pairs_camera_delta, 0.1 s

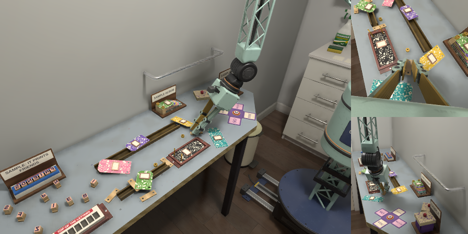R 97 53 1106, -53 74 41, -20 -58 79, 19. Camera 726, 1 -81 -59

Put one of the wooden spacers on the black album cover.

position x=+0 y=-5 z=-5 grip=-5
